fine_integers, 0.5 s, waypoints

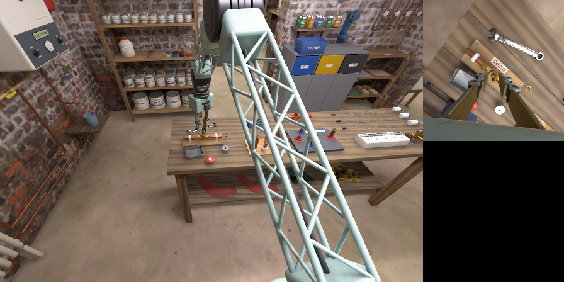R 930 180 106, 0 0 -100, 57 -82 0, 34. Camera 63 203 815, 73 -7 -68, -9 -100 0
92995,18031,10579,-29995,-9308,41,3376

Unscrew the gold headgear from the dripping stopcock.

92979,18029,9702,-29979,-9352,-23,0
